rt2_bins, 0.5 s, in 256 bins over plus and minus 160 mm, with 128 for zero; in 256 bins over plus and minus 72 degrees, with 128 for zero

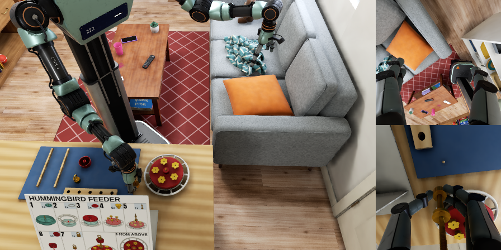R 549 -314 73, 0 -1 -100, -59 81 -1, 18, tips 0 -17 144, 12 17 146, -12 18 146. L 598 486 275, 0 0 -100, 0 -100 0, 126, tips 0 75 145, 12 -74 147, -12 -74 147. Base. Camera 1045 -492 1111, -42 43 -80, 74 67 -3

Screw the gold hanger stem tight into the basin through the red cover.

0 155 204 154 128 128 190 250 128 131 127 128 126 127 128 125 127 128 128 128 128 128 128 0 128 128 128 128 128 128 128 128 128 128 128 128
